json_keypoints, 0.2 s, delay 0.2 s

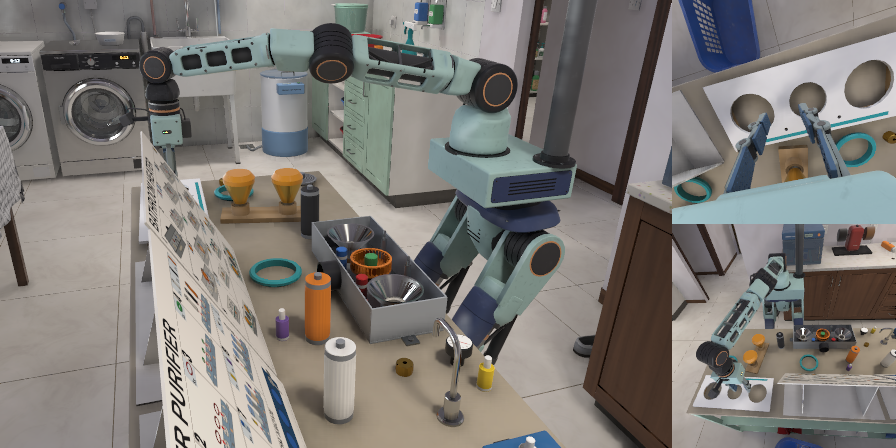R 717 -138 892, 0 -1 -100, -2 -100 1, 53. Base. Camera 753 1117 1361, -29 -86 -41, -95 31 2
{"arm": {"points": [716.8, -137.3, 1011.9, 718.1, -101.8, 891.6, 716.4, -174.4, 892.1]}, "base": [0.0, 0.0, 0.000]}

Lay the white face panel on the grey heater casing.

{"arm": {"points": [718.7, -134.7, 995.5, 720.1, -99.3, 875.3, 718.5, -171.9, 875.8]}, "base": [0.0, -0.1, 0.000]}
